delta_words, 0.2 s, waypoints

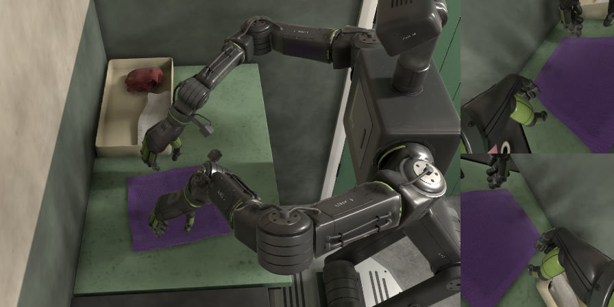R -176 1033 918, -2 100 9, -86 3 -51, 41, tips 15 19 124, 21 75 125, 4 75 126, -12 75 122, -28 77 109. L -132 1033 709, 1 100 -8, 98 -3 -18, 40, tips 15 -19 124, 21 -75 126, 4 -75 125, -12 -75 121, -28 -77 109. Base. Camera 1959, 0 74 68, 100 0 0

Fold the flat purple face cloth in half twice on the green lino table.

R right 20 up 3 near 1 tipnear 4 cw 5 tipright 1 open 1t500499500i500500500m500500500r500499500l500499500 L right 20 up 3 away 12 tipaway 3 ccw 6 tipleft 1 close 1t500500500i500500500m500500500r500500500l500500500 B500500500
